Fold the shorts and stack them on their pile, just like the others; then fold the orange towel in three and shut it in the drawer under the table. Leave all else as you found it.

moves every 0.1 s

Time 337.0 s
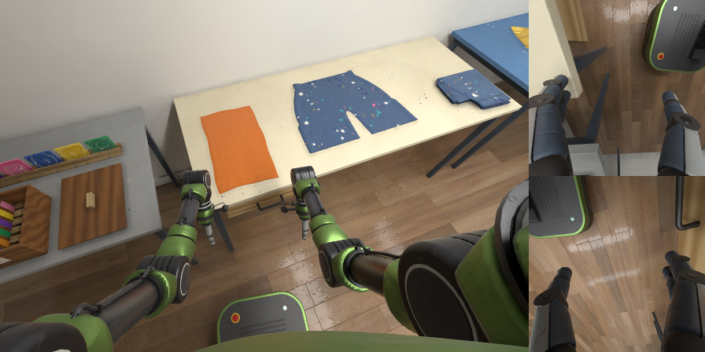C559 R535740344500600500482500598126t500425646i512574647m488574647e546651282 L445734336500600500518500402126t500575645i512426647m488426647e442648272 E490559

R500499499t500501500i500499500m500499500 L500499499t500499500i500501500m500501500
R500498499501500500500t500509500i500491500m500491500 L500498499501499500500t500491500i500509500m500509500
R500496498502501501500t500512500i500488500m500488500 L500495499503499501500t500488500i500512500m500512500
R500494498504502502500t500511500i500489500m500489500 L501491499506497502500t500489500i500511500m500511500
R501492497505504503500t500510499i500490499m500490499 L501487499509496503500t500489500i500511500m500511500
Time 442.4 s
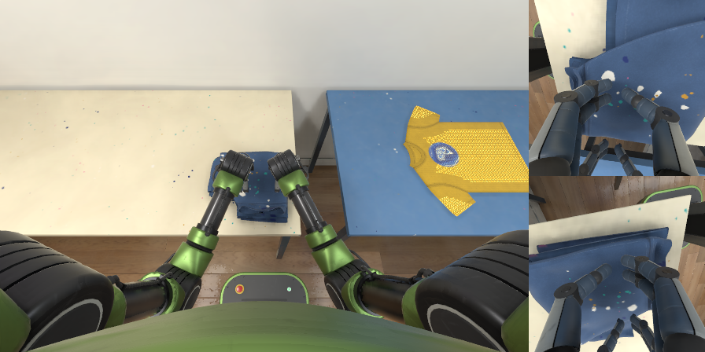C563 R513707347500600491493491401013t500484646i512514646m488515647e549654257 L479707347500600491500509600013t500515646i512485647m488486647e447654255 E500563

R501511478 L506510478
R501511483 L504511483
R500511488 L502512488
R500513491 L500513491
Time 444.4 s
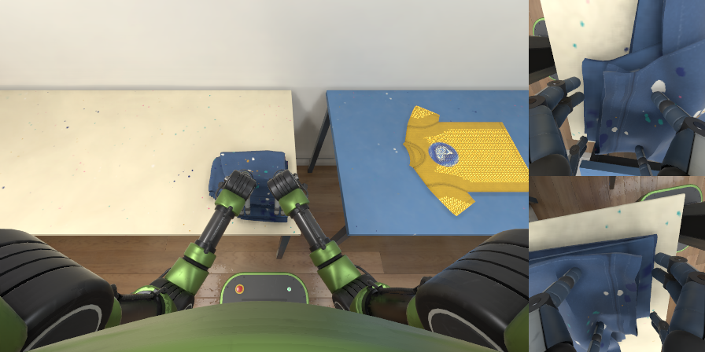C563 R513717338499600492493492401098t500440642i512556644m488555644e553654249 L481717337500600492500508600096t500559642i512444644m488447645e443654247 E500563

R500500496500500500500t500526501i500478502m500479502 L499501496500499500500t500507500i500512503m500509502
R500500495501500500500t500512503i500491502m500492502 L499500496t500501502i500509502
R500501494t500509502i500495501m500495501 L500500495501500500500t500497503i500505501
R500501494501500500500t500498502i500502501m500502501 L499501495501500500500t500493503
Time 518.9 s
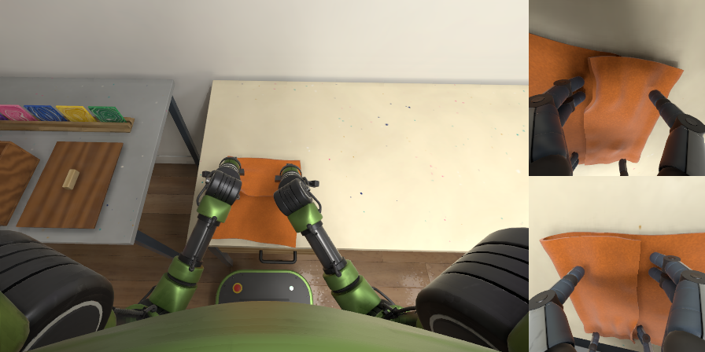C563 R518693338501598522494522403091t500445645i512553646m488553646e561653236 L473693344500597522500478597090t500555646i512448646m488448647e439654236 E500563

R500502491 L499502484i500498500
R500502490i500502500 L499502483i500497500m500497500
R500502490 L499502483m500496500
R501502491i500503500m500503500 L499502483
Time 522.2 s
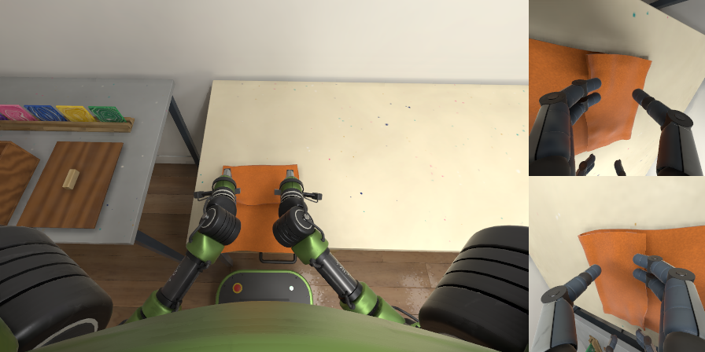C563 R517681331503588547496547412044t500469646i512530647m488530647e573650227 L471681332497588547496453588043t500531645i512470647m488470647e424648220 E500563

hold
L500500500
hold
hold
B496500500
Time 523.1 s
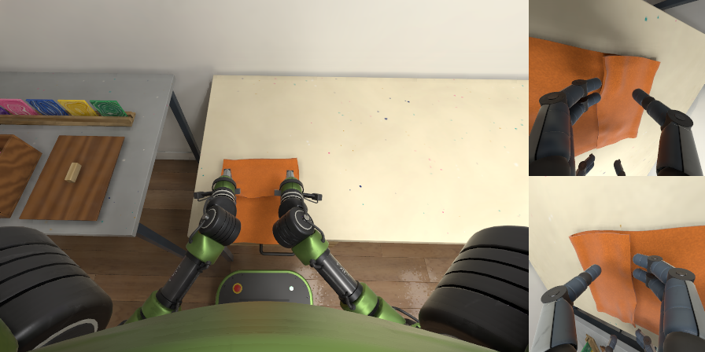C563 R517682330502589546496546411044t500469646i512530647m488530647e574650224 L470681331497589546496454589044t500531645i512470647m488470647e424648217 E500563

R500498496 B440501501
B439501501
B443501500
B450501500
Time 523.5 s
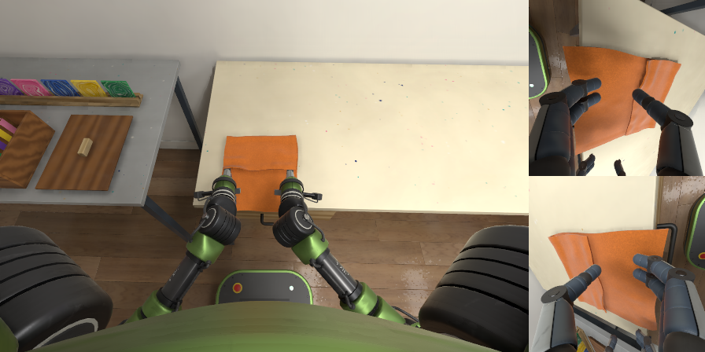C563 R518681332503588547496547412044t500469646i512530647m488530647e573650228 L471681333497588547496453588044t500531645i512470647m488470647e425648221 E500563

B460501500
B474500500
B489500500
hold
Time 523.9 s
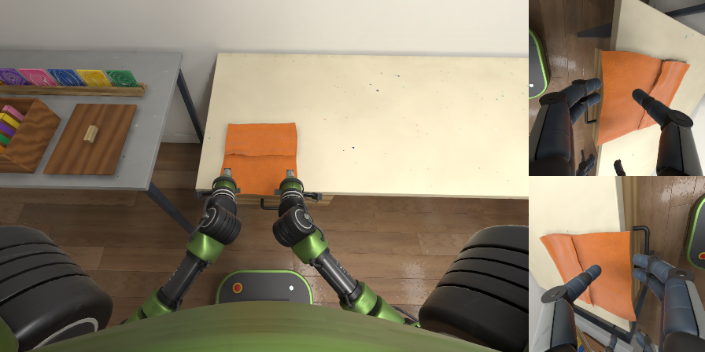C562 R518681333503588547496547412044t500469646i512530647m488530647e574650229 L471681333497588547496453588044t500531645i512470647m488470647e425648222 E500563

hold
hold
hold
hold
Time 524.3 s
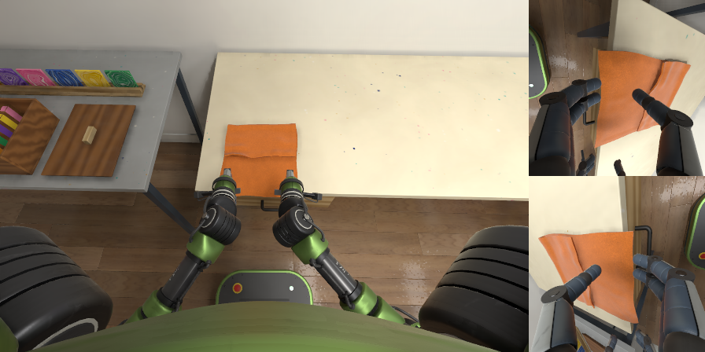C563 R518681331503588547496547412044t500469646i512530647m488530647e573650226 L471681332497588547496453588044t500531645i512470647m488470647e425648219 E500563

hold
hold
hold
R500502500501500500500 L500502500501500500500
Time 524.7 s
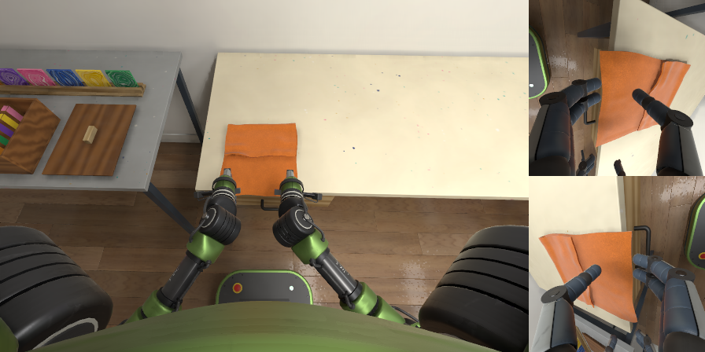C563 R518681331503588547496547412044t500469646i512530647m488530647e573650227 L471681332497588547496453588044t500531645i512470647m488470647e424648220 E500563

R499503498502500500500 L500503498502501500500
R499506496504500500500 L499505496504501500500
R499508496506499500500 L499508496506501500500
R499511496507499500500 L498511497508501500500
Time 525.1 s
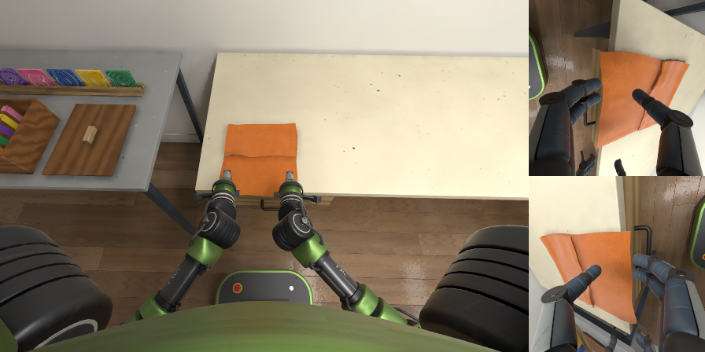C563 R517683331502587550496550414044t500469646i512530647m488530647e575649226 L470683332498587550496450586044t500531645i512470647m488470647e423647218 E500563

R499513496509499500500 L499514497509502500500
R498516497509500499500 L499516497509502500500
R499517497510499499500 L499517497509502500500
R499518498510499499500 L500518497510501500500
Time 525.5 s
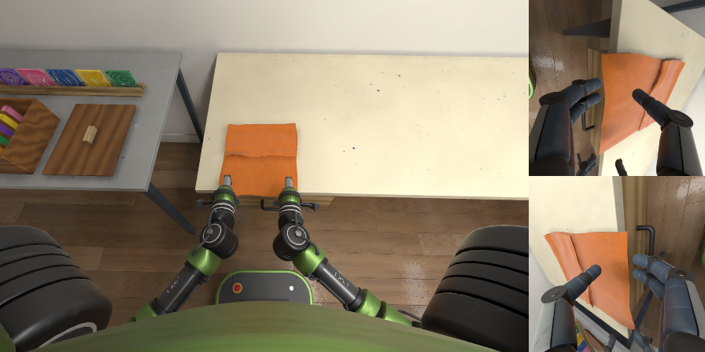C563 R517688330503581559497559419044t500469646i512530647m488530647e579648226 L470688331498581559498441581044t500531645i512470647m488470647e419645216 E500563

R499519499510499500500 L500519498510501500500
R499520500509500500500 L501520500509501500500
R500520502508500500500 L501520503508501500500
R500517506506500500500 L501517506507501500500
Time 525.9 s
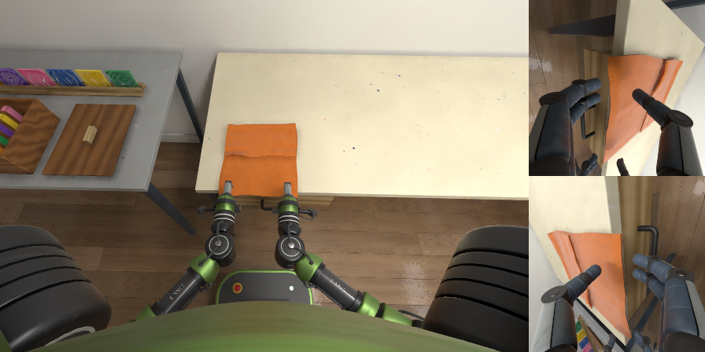C563 R517694330503574567497567426044t500469646i512530647m488530647e580648227 L470694331499574567499433574044t500531645i512470647m488470647e417645216 E500563

R501513510504500500500 L500513510505500500500
R501508512503500500500 L500508512
R500505512 L500505512
R500502508 L500502508501500500500
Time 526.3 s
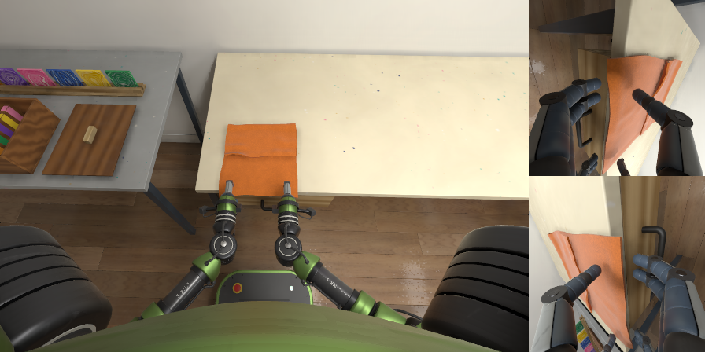C563 R517698334503571570497570429044t500469646i512530647m488530647e578649227 L470698335499571570499430571044t500531645i512470647m488470647e420646218 E500563

R500501504 L500501504
L500500501
hold
hold
R500500501t500505500i500495500m500495500 L500500501t500495500i500505500m500505500
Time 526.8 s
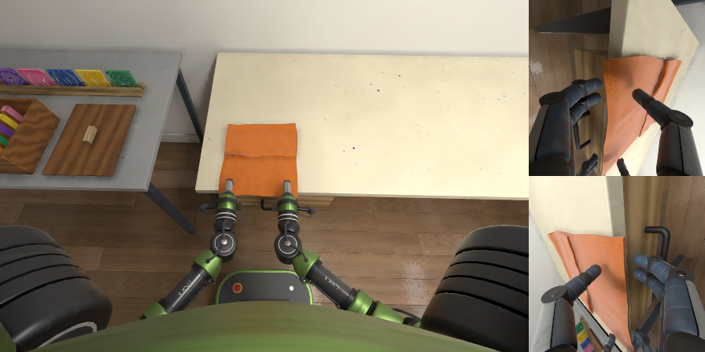C563 R517698335503571570497570429044t500469646i512530647m488530647e577649227 L470698336499571571499429571044t500531645i512470647m488470647e421647218 E500563

R500501503 L500501503
R500500504t500505500i500495500m500495500 L500500504i500505500m500505500
R500499504t500505500i500495500m500495500 L500499503t500496500i500505500m500505500
R500497502t500505500i500495500m500495500 L501498501t500496500i500505500m500505500
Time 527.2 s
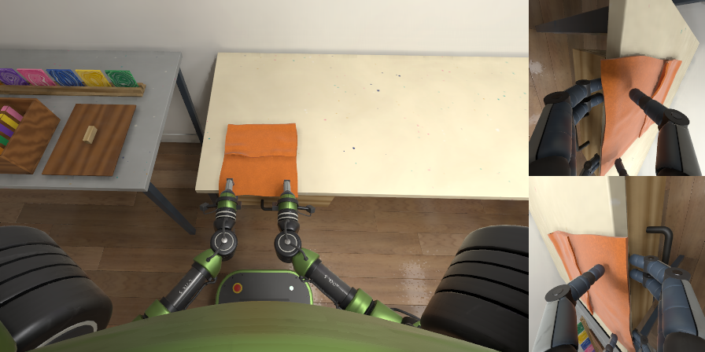C563 R517698336503571570497570429033t500475646i512525647m488525647e576650228 L470698337499571571499429571033t500526645i512476647m488475647e422647218 E500563

R500497500t500505500i500495500m500495500 L501497500t500496500i500505500m500505500
R500496498t500505500i500495500m500495500 L501496499t500496500i500505500m500505500
R500496498t500505500i500495500m500495500 L500496498t500496500i500505500m500505500
R500496497t500505500i500495500m500495500 L500496497t500496500i500505500m500505500
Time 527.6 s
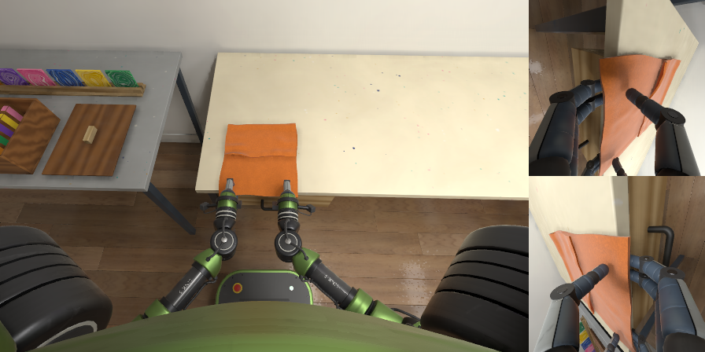C563 R517697336503571570497570429023t500480646i512520647m488520647e576649227 L470697337499571571499429571024t500521645i512481647m488480647e422647218 E500563

Rt500505500i500495500m500495500 Lt500496500i500505500m500505500
R500498497t500505500i500495500m500495500 L500498497t500496500i500505500m500505500
R500499497t500505500i500495500m500495500 L500498497t500496500i500505500m500505500
R500499497t500505500i500495500m500494500 L500499497t500496500i500505500m500505500
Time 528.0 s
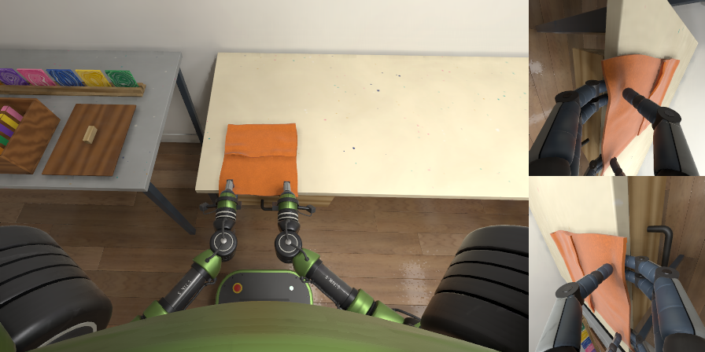C563 R517697335503571570497570429010t500487646i512514647m488514647e577649227 L470697336499571571499429571012t500516645i512487647m488487647e421647218 E500563

R500500497t500505500i500495500m500494500 L500500497t500496500i500505500m500505500
Rt500505500i500495500m500494500 L500500498t500496500i500505500m500505500
Rt500505500i500495500m500494500 Lt500496500i500505500m500505500
Rt500506500i500495500m500494500 Lt500496500i500505500m500506500
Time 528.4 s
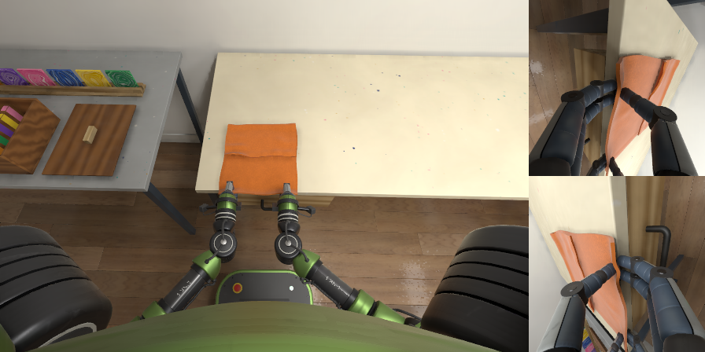C563 R517697335503571570497571429000t500492646i512508647m488508647e577649227 L470697336499571571499429571003t500512645i512492647m488492647e421646218 E500563

Rt500506499i500494499m500493499 Lt500495500i500506500m500506500
Rt500503499i500493500m500492499 Li500507499m500506499
Ri500493499 Lt500493497i500507497m500506497
Rt500515493i500489495m500487494 Lt500480490i500516492m500516492
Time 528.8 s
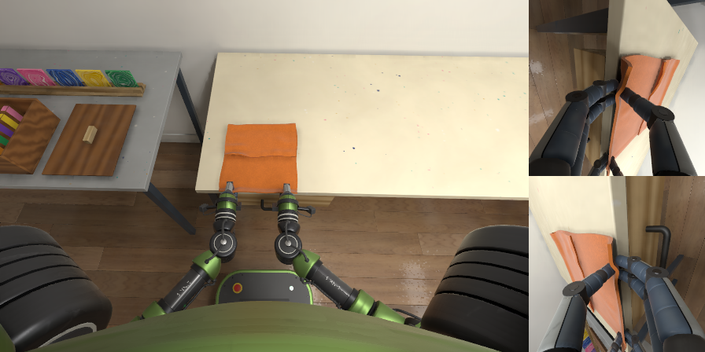C563 R517697335503571570497570429000t500490647i512506648m488505649e577649227 L470697336499571571499429571001t500512647i512494648m488494648e421646218 E500563

Rt500528484i500481489m500479488 Lt500470482i500524486m500524486
Lt500467479i500527484m500527485
Rt500523488i500485492m500483491 Lm500526485
Rt500518491i500489494m500487493 Lt500468480
Rt500514494i500492496m500490495
Rt500512495i500494497m500491496
Rt500513495i500493497
Ri500492496m500489495
Rt500514494i500491496
Rt500515493i500490495m500488494
Rt500516492i500489495m500487494
Rm500486494
Rt500517491i500488494m500486493
Rt500518491i500487494m500485493
hold
Rt500519490i500486493m500484492
Rt500520489m500483492
Rt500521489i500485493
Rt500522488i500484492m500482491
hold
Rt500523487i500483492m500481490
Rt500524486i500482491
Rm500480490
Rt500525485i500481490m500479489
Rt500526485
Rt500527484i500480490m500478488
Ri500480489
Rt500528483i500479489m500477487
Rt500528482m500476487
Rt500529481i500478488
Rt500530481m500475486
Rt500530480i500477487
Rt500531480m500474485
Rt500531479i500476486
Rt500532478i500475486m500473484
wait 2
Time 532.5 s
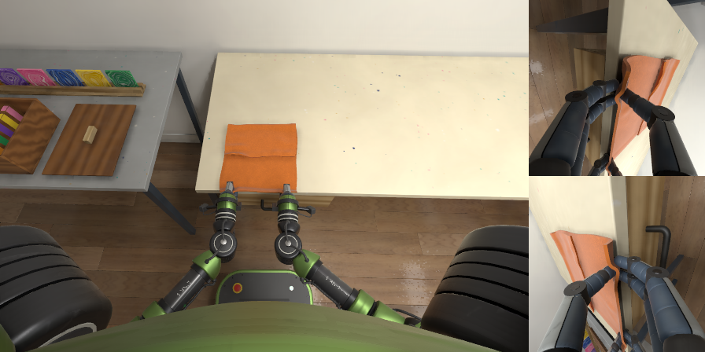C563 R517697335503571570497571429000t500494646i512505647m488505648e577649227 L470697336499571571499429571000t500511646i512495647m488495647e421646218 E500563

R500496500499500500500 L500496500499500500500
R500492500498500500500 L500492501498500500500
R500486502497500500500 L500487502496500500500
R501482503495500500500 L500483502495500500500
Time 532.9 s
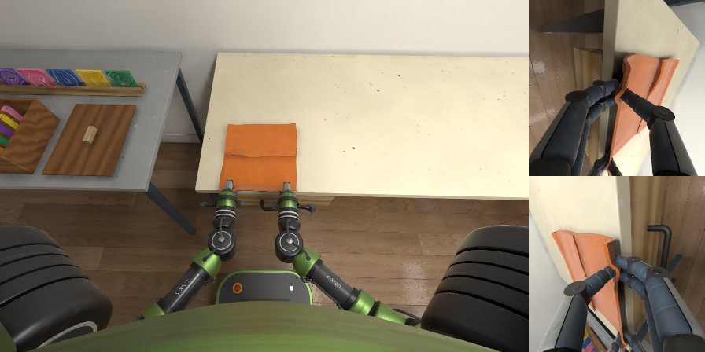C563 R517694335503573569497569427000t500494646i512505647m488505648e577649227 L470694336499573569499431573000t500510646i512495647m488495647e421646217 E500563

R501479505493500500500 L500479504493499500500
R500477506492500501500 L500476506492499500500
R500476509491500501500 L500476510491499500500
R501476512490500501500 L500477512490500500500
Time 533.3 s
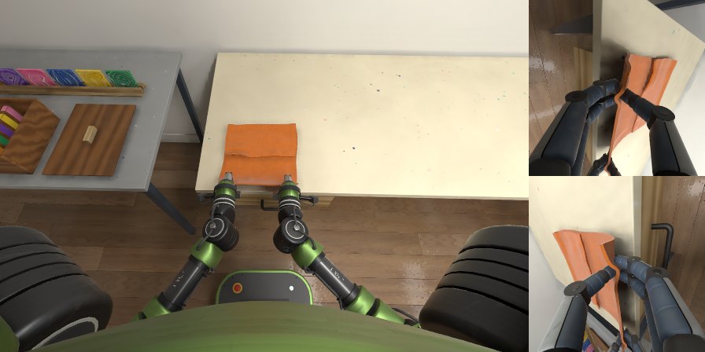C563 R517687337502578562497563422000t500494646i512505647m488505648e575650227 L470687338499578563498437578000t500510646i512495647m488495647e424647218 E500563

R501478515489500500500 L501478514490500500500i500526485
R501479516489500500500 L501479516489499500500
R501481518489500500500 L501481517489499500500
R501481518489500500500 L501482518489499500500
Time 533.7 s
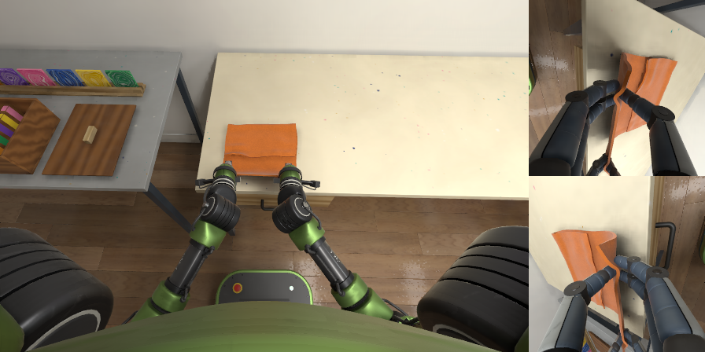C563 R517680343502586551497551414000t500495646i512505647m488505648e568652230 L471680344498586551497449586000t500510645i512495647m488495647e430650224 E500563

R501483519489500500500 L501483518489499500500
R501483519489500501500 L501483519489500500500
R501484520489500501500 L501484519489500500500
R502485520489500500500 L501485520489499499500
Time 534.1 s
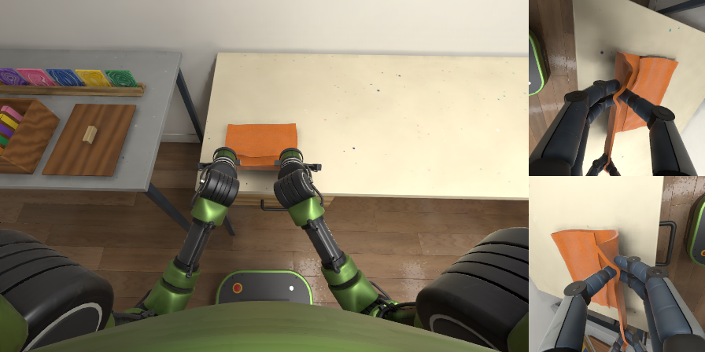C563 R517675348501591540496540409000t500495646i512505647m488505648e559654239 L471675349498591541497459591000t500510645i512495647m488495647e437653234 E500563

R501486521489500500500 L501486521489499499500
R501488522489500500500 L501487522489499500500
R501489523489500501500 L501489522489499500500
R501491523490500501500 L501491523489499500500
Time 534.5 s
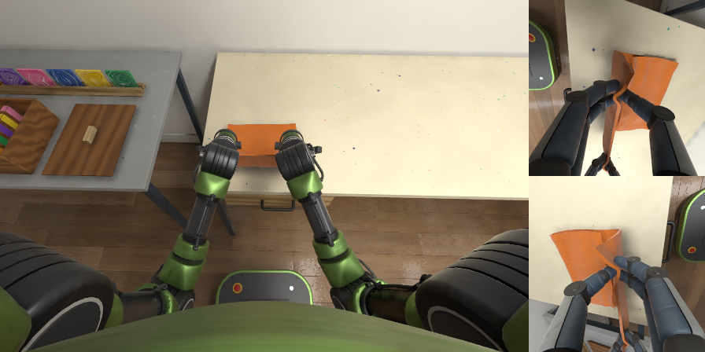C563 R517671357501596527496527404000t500495646i512505647m488505648e552654251 L471671357499596527496473596000t500510645i512496647m488495647e444654248 E500563

R502493524490500500500 L501492523490499499500
R502494525490500500500 L500493524490499499500
R502494526490500500500 L500494525490499499500
R501495526490500501500 L501495526490499500500
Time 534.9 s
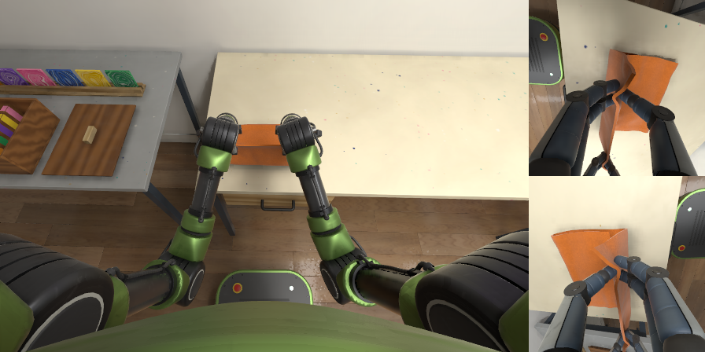C563 R518669365501599515497515401000t500495646i512505647m488505648e547653264 L471669365500599515494485599000t500510645i512496647m488495647e449653262 E500563

R501496526490500500500 L501496526490499500500
R501497526490500500500 L501497526490499500500
R502499527490500500500 L501499526490499499500
R502501527490500501500 L501500526490499499500
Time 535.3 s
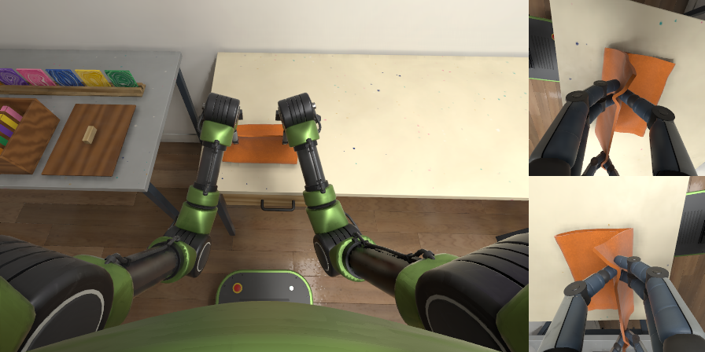C563 R518669373500600504497504400000t500495646i512505647m488505648e543649278 L472669373500600505493495600000t500509645i512496647m488495647e452649277 E500563

R502503527490500501500 L501503526490500499500
R502504527491500501500 L501504526491500500500
R501506527491500500500 L500506526491500500500
R501507526491500500500 L501507525491500500500
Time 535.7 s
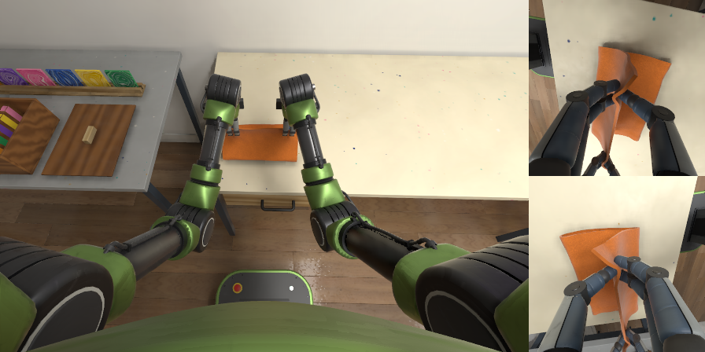C563 R519671383500600491497491400000t500495646i512505647m488505648e541643290 L472671383500600492493508599000t500509645i512496647m488495647e454644289 E500563

R501509525491500500500 L501509525491500499500
R501510525492500501500 L501510524491500499500
R501513525492501501500 L500513524492500499500
R502515524492501501500t500531479 L501515523492500499500
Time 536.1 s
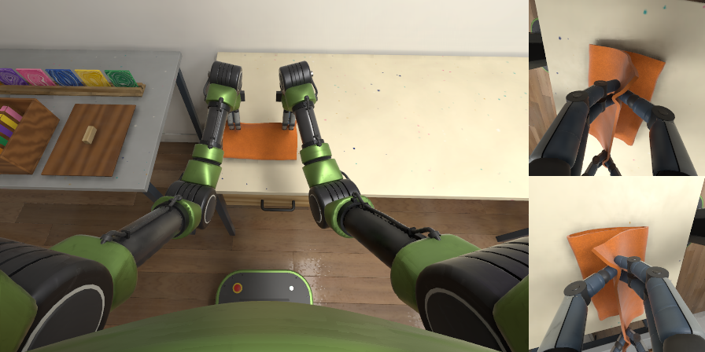C563 R519675391499598480496480402000t500495646i512505647m488505648e540636301 L472675391501598481493520598000t500509645i512496647m488495647e455636300 E500563

R502516520493500500500 L501516520493500500500
R501515516494500500500 L501515516494500500500
R501512512496500500500 L500512512496500500500
R501508509497500500500 L500508508497500499500
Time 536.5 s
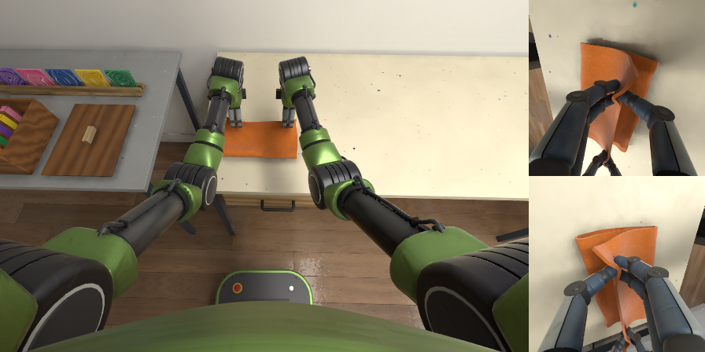C563 R519680397499596473496473404000t500495646i512505647m488505648e539628310 L473680396501596473494527596000t500509645i512496647m488494648e456629309 E500563

R501504505 L500505504
hold
hold
hold
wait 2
